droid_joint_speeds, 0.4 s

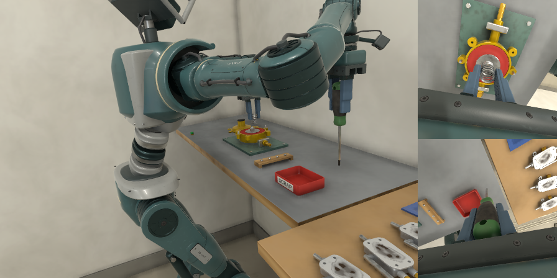R joints 109 90 -87 118 -79 111 -131, 319 -418 230, -2 -1 -100, -32 -95 2, 32. L joints 91 28 -91 106 90 -89 -18, 417 64 119, 1 -1 -100, -100 10 -1, 25. Torso joints 402. Base. Camera -234 -866 380, 41 87 -29, 88 -46 -11

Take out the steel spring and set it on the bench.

[0.00, 0.00, 0.00, 0.00, 0.00, 0.00, 0.01, 1.00, -0.04, -0.72, -0.06, -0.68, -0.01, 0.07, 0.13, 0.80, 0.000, 0.000, 0.000, 0.000]
